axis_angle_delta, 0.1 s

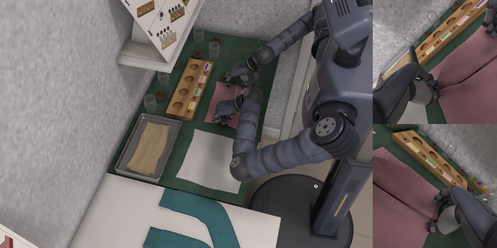R 388 -322 21, 0 0 -100, 100 -8 0, 46, tips 15 16 125, 21 77 126, 4 77 125, -13 78 121, -28 80 109. L 412 -118 34, 2 0 -100, -98 21 -2, 0, tips 15 -37 124, 21 -50 125, 4 -52 124, -13 -47 122, -28 -90 109. Base. Camera 320 950 1372, 15 -60 -79, -98 -18 -5

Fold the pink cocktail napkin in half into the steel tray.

right position: 0.0 0.0 -0.3; thumb: 0.0 0.0 0.0; index: 0.0 0.0 0.0; middle: 0.0 0.0 0.0; ring: 0.0 0.0 0.0; little: 0.0 0.0 0.0
left position: 0.0 0.0 0.0; thumb: 0.1 -0.9 -0.3; index: -0.1 0.6 -0.2; middle: 0.0 0.0 0.0; little: 0.0 0.0 0.0
base: 0.0 0.0 0.0
